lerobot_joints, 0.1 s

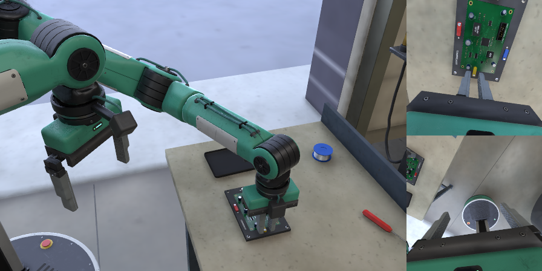R joints 108 17 -94 89 -73 92 -108, 578 -2 1124, 0 0 -100, 0 -100 0, 110. L joints 66 20 -54 48 55 -93 -25, 781 258 847, 0 0 -100, 71 71 0, 16. Torso joints 638. Camera 936 -293 1532, -40 69 -61, 87 49 -1
{"right_j1.pos": 108.3, "right_j2.pos": 17.0, "right_j3.pos": -94.0, "right_j4.pos": 89.4, "right_j5.pos": -72.7, "right_j6.pos": 91.6, "right_j7.pos": -108.1, "right_grip.pos": 100, "left_j1.pos": 65.6, "left_j2.pos": 19.7, "left_j3.pos": -54.2, "left_j4.pos": 48.2, "left_j5.pos": 55.0, "left_j6.pos": -92.9, "left_j7.pos": -25.0, "left_grip.pos": 15, "t1.pos": 638.2}

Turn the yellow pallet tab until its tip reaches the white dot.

{"right_j1.pos": 108.3, "right_j2.pos": 17.0, "right_j3.pos": -94.0, "right_j4.pos": 89.4, "right_j5.pos": -72.7, "right_j6.pos": 91.6, "right_j7.pos": -108.1, "right_grip.pos": 100, "left_j1.pos": 65.2, "left_j2.pos": 19.5, "left_j3.pos": -54.2, "left_j4.pos": 47.9, "left_j5.pos": 54.7, "left_j6.pos": -92.4, "left_j7.pos": -25.1, "left_grip.pos": 15, "t1.pos": 638.2}
